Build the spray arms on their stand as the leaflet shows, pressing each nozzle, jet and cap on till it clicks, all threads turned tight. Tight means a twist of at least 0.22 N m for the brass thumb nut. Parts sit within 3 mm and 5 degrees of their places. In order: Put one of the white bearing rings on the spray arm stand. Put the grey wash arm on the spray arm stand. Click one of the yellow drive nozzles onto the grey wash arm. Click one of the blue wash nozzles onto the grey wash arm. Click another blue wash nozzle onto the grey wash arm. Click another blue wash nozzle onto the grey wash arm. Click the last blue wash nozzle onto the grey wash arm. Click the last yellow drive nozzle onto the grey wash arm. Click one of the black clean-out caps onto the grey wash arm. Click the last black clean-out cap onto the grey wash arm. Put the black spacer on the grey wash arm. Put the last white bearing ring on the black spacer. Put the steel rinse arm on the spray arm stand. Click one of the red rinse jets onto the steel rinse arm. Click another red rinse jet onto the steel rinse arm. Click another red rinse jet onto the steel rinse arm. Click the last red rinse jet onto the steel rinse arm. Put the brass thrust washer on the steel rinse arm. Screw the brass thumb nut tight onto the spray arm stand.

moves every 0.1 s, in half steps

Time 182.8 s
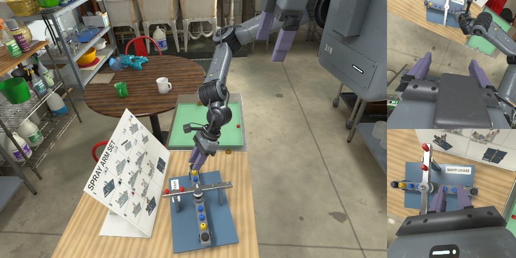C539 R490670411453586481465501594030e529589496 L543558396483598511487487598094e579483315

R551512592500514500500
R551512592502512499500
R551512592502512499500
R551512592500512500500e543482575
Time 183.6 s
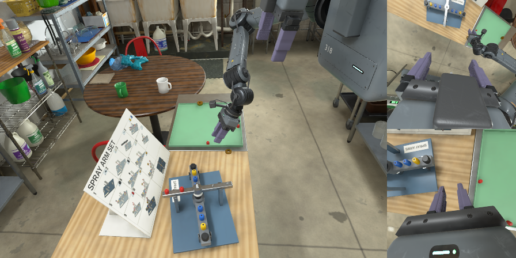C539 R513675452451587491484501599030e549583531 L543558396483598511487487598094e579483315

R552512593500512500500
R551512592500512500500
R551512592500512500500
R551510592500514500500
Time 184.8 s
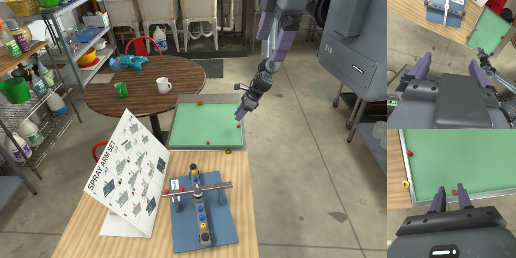C539 R542690503450587503508501600030e582569552 L543558396483598511487487598094e579483315

R501530502500502500500e480520490
hold
R498500501
hold
hold
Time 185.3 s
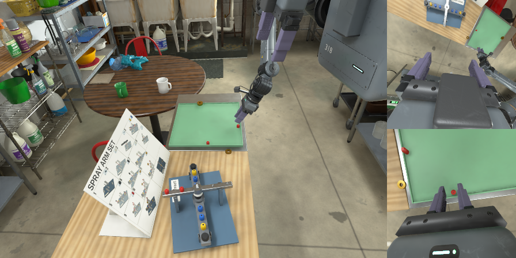C539 R542692503450587504509501600030e580571551 L543558396483598511487487598094e579483315

hold
R500518500
R498536501
R500542500
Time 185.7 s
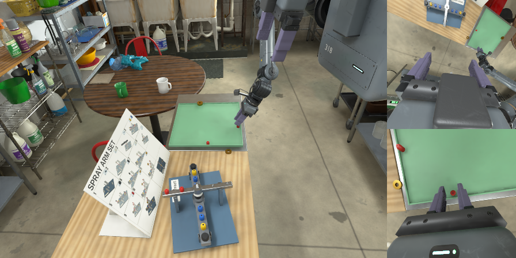C539 R541697503450587504509501600030e578574549 L543558396483598511487487598094e579483315

R500538500
R500526500
R500514500
hold
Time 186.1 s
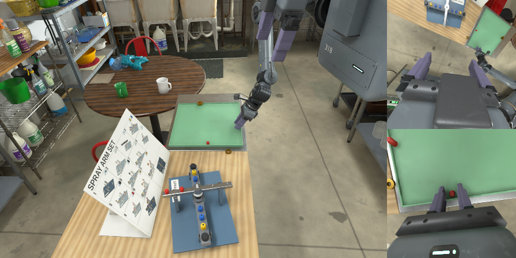C539 R541702503450587504509501600030e576579547 L543558396483598511487487598094e579483315

hold
R500500500500500500470
hold
hold
hold
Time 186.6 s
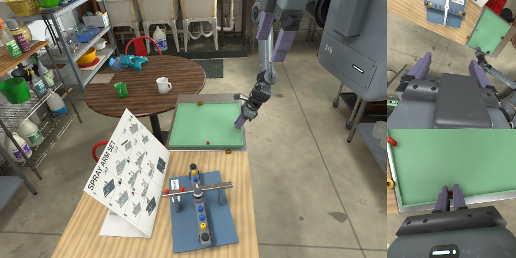C539 R541702503450587504509501600014e576579547 L543558396483598511487487598094e579483315

hold
hold
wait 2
R499478496
R497458490500498500500
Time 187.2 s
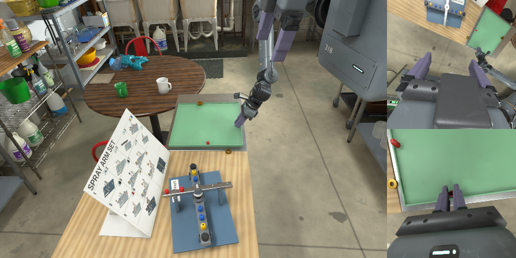C539 R541699503450587504509501600014e576578548 L543558396483598511487487598094e579483315

R489456470500494500500
R480462445500490500500
R471468421500488500500
R470474409500486500500e462518481
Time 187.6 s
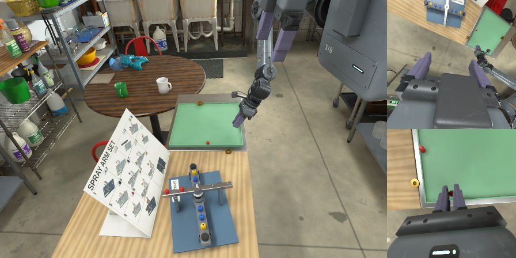C539 R537691489450587500501500600014e575576548 L543558396483598511487487598094e579483315

R466476405500484500500
R465476403500484500500
R468478403500484500500
R468478403499484498500
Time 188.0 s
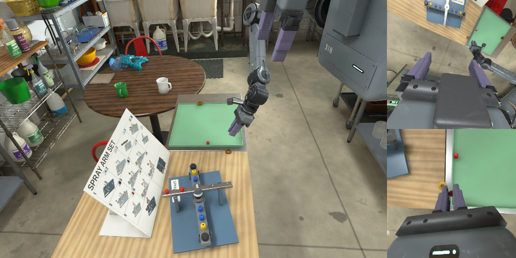C539 R530686468450587494489500599014e566581542 L543558396483598511487487598094e578483315

R466476405497484500500
R466476405500484500500
R468476403500484500500e445526449
R467476402500484500500e446528443
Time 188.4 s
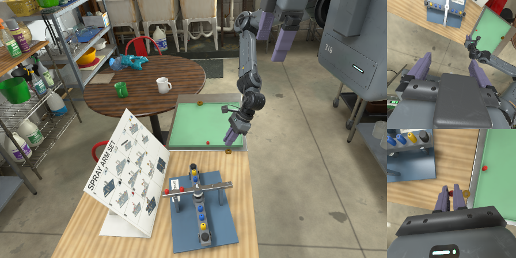C539 R522681447451586487476501597014e555586533 L543558396483598511487487598094e578483315

R468476406500484500500e451530440
R469478405500484500500
R469476405500484500500
R469476405500484497500
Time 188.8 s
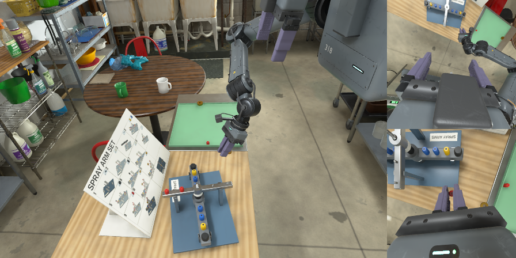C539 R515675426453586481465501594014e544593519 L543558396483598511487487598094e579483315

R469478405500484497500
R466476405500484500500
R466476405500484500500
R470478407500484500500
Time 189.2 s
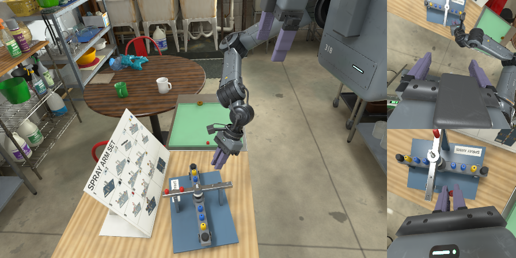C539 R508670404456587476454501589014e536597501 L543558396483598511487487598094e579483315

R471478411500484500500
R475484423500486500500
R481506446
R489526470498496501500
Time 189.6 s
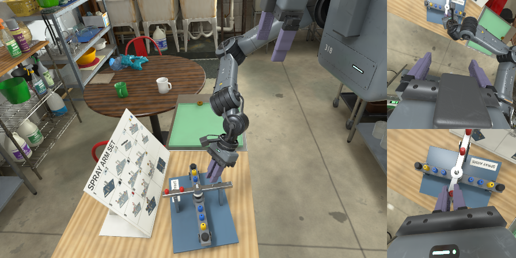C539 R503669390459587473447501585014e531597486 L543558396483598511487487598094e579483315

R497522490
R499508498500500500500
hold
hold
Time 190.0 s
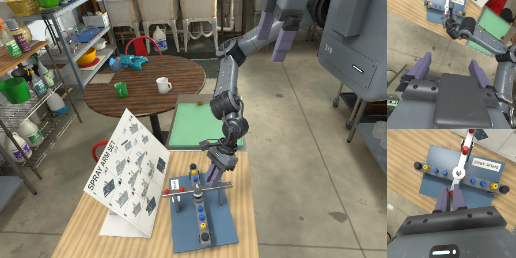C539 R503671389459587472446501584014e531598485 L543558396483598511487487598094e579483315

R501500502
hold
R501500502
hold
R501500502
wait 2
R502504499
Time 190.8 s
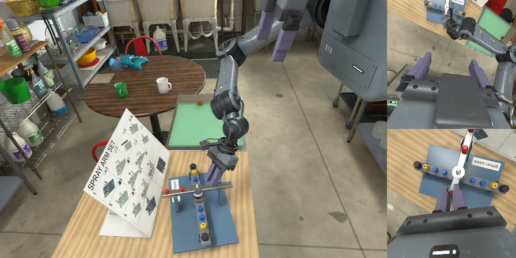C539 R503671389459587472446501584014e531598485 L543558396483598511487487598094e579483315

R502508499
R502510499
R499510498
R500510500
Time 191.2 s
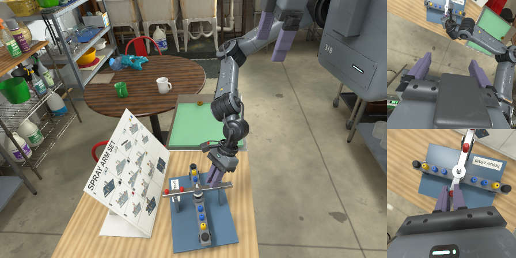C539 R503674389459587472446501584014e532599485 L543558396483598511487487598094e579483315

R501512502
R501508502
hold
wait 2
R502510503
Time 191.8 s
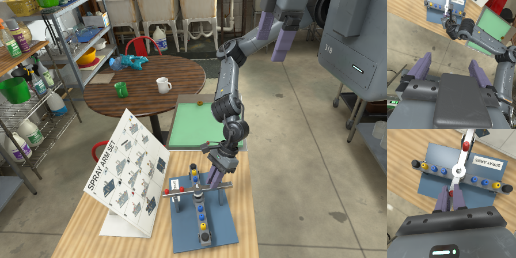C539 R503675389458587472446501584014e532599485 L543558396483598511487487598094e579483315

R504516505
R505522506
R506526508
hold
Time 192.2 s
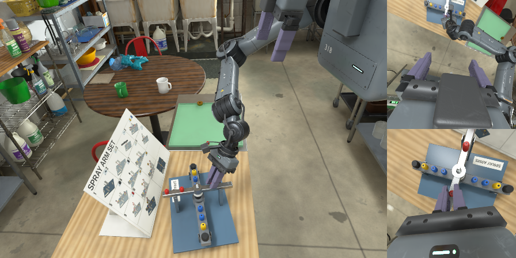C539 R503675389458586471446502584014e532599486 L543558396483598511487487598094e578483315

hold
R504514505
R501504502
R501500502
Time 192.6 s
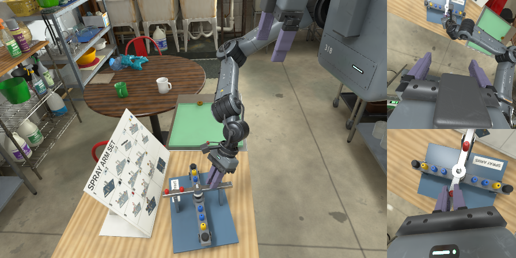C539 R503675389458586472446501584014e532599485 L543558396483598511487487598094e579483315

hold
hold
hold
R503500500500500500510
R503500500500500500508
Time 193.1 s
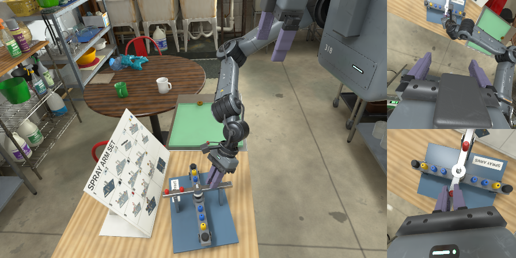C539 R503675389458586472446501584014e532599485 L543558396483598511487487598094e579483315

hold
hold
hold
R497500500
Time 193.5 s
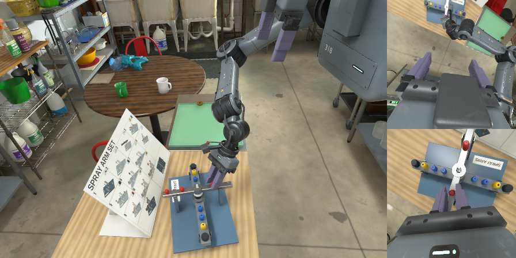C539 R504675389458587472446501584022e532599485 L543558396483598511487487598094e579483315

hold
hold
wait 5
R499482498
R499466498
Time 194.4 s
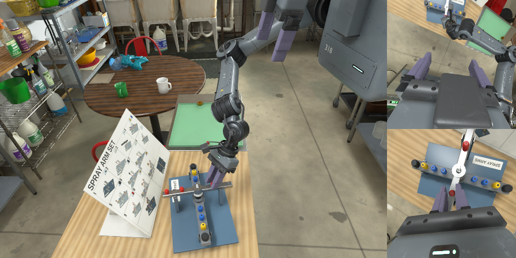C539 R503673389458587472446501584022e532599485 L543558396483598511487487598094e579483315

R496466498500496500500
R496476498501490502500
R496488498
hold
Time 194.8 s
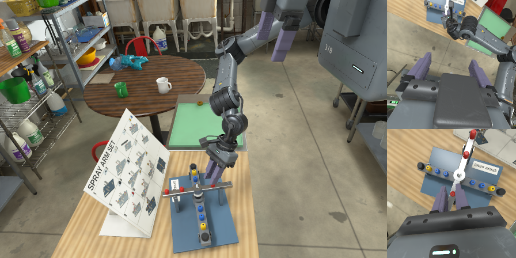C539 R502668389459586471443500582022e530596486 L543558396483598511487487598094e579483315

hold
R500500500500500500478
hold
hold
hold
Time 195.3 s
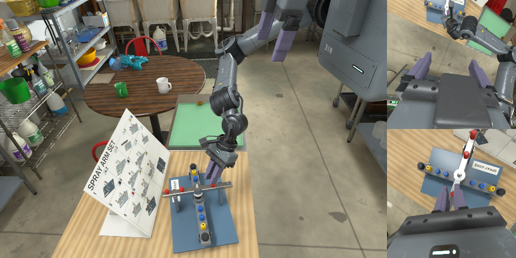C539 R502668389459586471443500582016e530596486 L543558396483598511487487598094e579483315

hold
hold
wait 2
R500506500
R500514500
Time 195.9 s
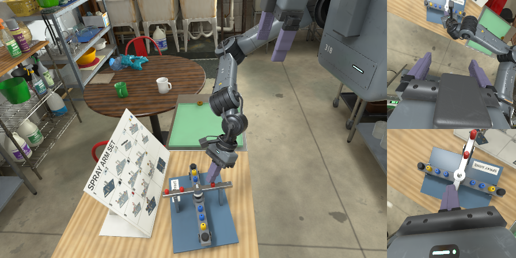C539 R502668389459586471443500582000e530597486 L543558396483598511487487598094e579483315

R503518500
R504518502
R504520505
R505526506
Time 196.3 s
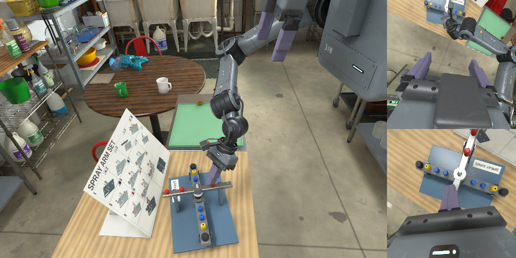C539 R503671389459586470443501582000e531597486 L543558396483598511487487598094e579483315

R507536509
R510544513
R510546513
R509544511
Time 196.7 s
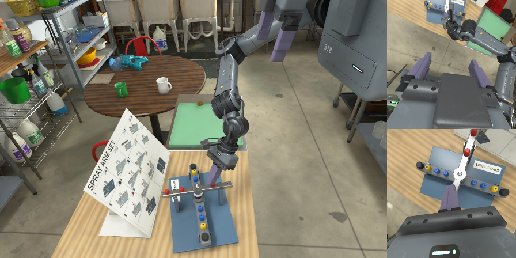C539 R503671389457585469443501582000e531597488 L543558396483598511487487598094e578483315

R506530508
R502510503
R500492500
R499476498
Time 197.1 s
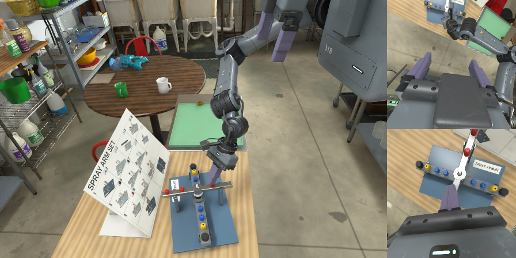C539 R503671389459586471442500582000e531597486 L543558396483598511487487598094e579484315

R496474498
hold
hold
hold
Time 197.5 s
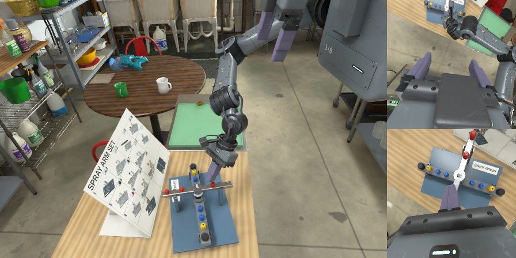C539 R503667389459586471443500582000e530596486 L543558396483598511487487598094e579483315

R501480504
R501464514500502500530
R498474537500508500500
R498498560502516499500
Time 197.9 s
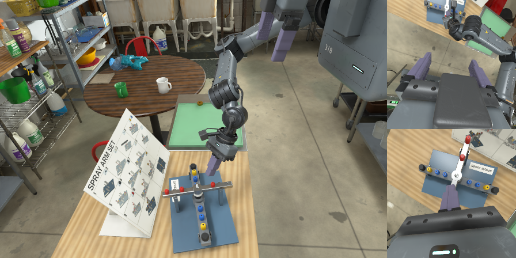C539 R503662391458586471444501583000e530595489 L543558396483598511487487598094e579483315

R498518582502520499500
R498528595500522500500
R499534602500524500500
R499534602500524500500
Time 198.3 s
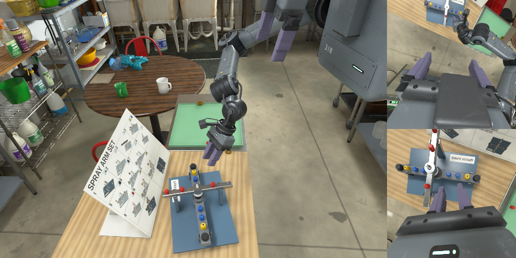C539 R502667412454587479459500591030e536595504 L543558396483598511487487598094e579483315

R499532600500524500500
R497532601500524500500e534482570
R499532602500524500500
R499532602500524500500
